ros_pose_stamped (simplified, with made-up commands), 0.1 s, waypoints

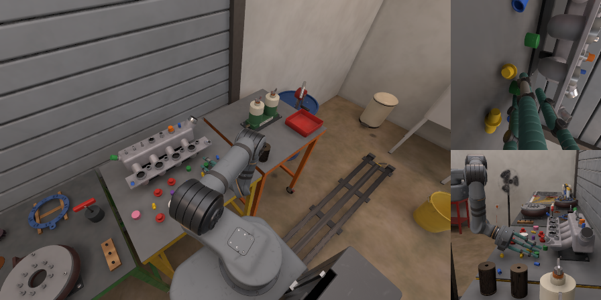R 570 -186 870, 92 0 -39, 23 80 55, 36. Base. Camera 2 121 1716, 52 -40 -76, -61 -79 0
pose: {position: {x: 0.5696, y: -0.1857, z: 0.8703}, orientation: {x: 0.263, y: 0.792, z: 0.176, w: 0.522}}
gripper: {position: 0.0363}
base: {forward: 0.0000, left: 0.0000, turn_left: 0.000}

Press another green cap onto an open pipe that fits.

pose: {position: {x: 0.5679, y: -0.1857, z: 0.8727}, orientation: {x: 0.259, y: 0.790, z: 0.177, w: 0.527}}
gripper: {position: 0.0375}
